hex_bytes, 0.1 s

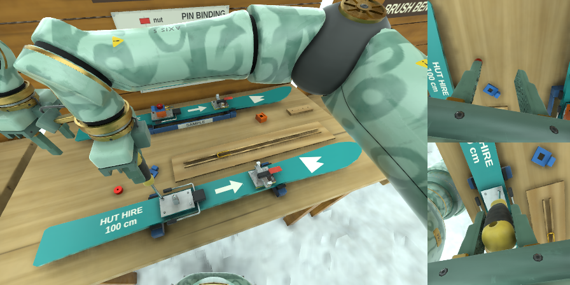R -156 290 180, -1 100 -1, -25 0 97, 33. L -391 312 275, -1 100 0, -2 0 100, 46. Base. Head 0 49. Camera 507, 0 75 66, 100 0 0

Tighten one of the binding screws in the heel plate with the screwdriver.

7EE81B8007FE7FCADCFFF800800800800800800941800800800800800
